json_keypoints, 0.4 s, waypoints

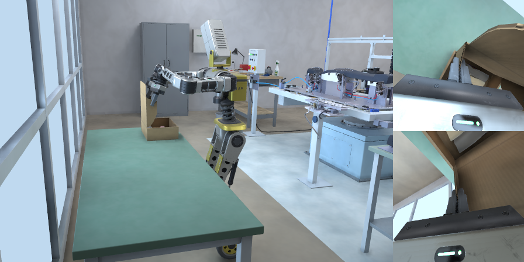R 501 -116 225, 41 -12 -91, 27 96 0, 3. L 491 112 224, 39 15 -91, 35 -94 0, 3. Base. Camera 686 2169 580, -22 -94 -25, -98 22 2
{"right": {"points": [452.4, -102.0, 333.3, 498.3, -126.9, 224.7, 504.4, -105.1, 224.6]}, "left": {"points": [444.1, 93.9, 333.4, 495.2, 100.9, 224.5, 487.3, 122.2, 224.5]}, "base": [0.0, 0.0, 0.000]}

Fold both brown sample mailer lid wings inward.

{"right": {"points": [454.2, -91.3, 334.4, 497.8, -119.0, 225.5, 505.8, -97.7, 225.6]}, "left": {"points": [445.9, 81.3, 333.8, 497.6, 92.1, 225.4, 487.4, 113.4, 225.3]}, "base": [0.1, 0.0, 0.000]}
